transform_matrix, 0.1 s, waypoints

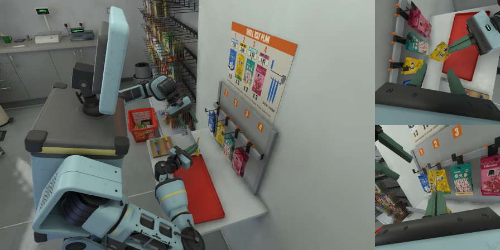R 451 53 1012, 87 50 0, 50 -86 -9, 2. L 451 126 1102, 43 -35 -83, -87 7 -48, 50. Base. Camera 207 -622 1674, 24 77 -59, 96 -29 0
right matrix: 0.043 0.496 0.867 0.451 -0.082 -0.863 0.498 0.053 0.996 -0.093 0.004 1.012; gripper: 0.002
left matrix: -0.224 -0.874 0.432 0.451 -0.934 0.067 -0.350 0.126 0.277 -0.482 -0.831 1.102; gripper: 0.050
base: 0.000 0.000 0.000

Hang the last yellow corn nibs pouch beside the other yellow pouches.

right matrix: 0.042 0.496 0.867 0.451 -0.082 -0.863 0.498 0.054 0.996 -0.093 0.004 1.012; gripper: 0.000
left matrix: -0.242 -0.929 0.279 0.461 -0.928 0.138 -0.345 0.123 0.282 -0.343 -0.896 1.097
